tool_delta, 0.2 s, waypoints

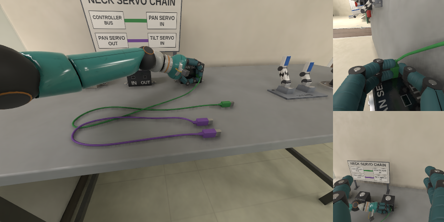R 225 -284 279, -35 7 94, 94 -2 35, 126, tips 0 -75 146, 12 74 147, -12 74 147. L 137 135 494, 88 30 37, -32 95 -1, 5, tips 0 25 147, 12 4 139, -12 2 140. Base. Head 14 33. Camera 188, 0 55 84, 100 0 0

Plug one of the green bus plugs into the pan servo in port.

R500500499 L503501500500500500495t500478492i500512493m500514492 B500500500
